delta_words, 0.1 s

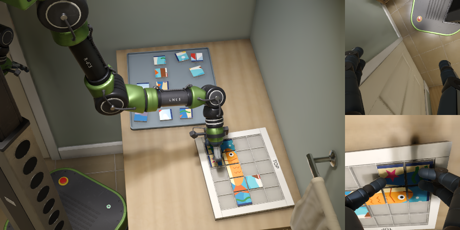R 138 1406 922, 0 100 -1, -17 1 99, 50, tips 0 -35 131, 12 33 133, -12 33 133. L -615 1338 1190, 9 98 19, -45 21 -87, 126, tips 0 75 145, 12 -74 147, -12 -74 147. Base. Camera 2253, 0 79 61, 100 0 0

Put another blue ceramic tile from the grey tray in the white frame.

R left 33 up 15 away 64 cw 2 open 1t500500500i500500500m500500500 L right 0 tipaway 0 B500500500
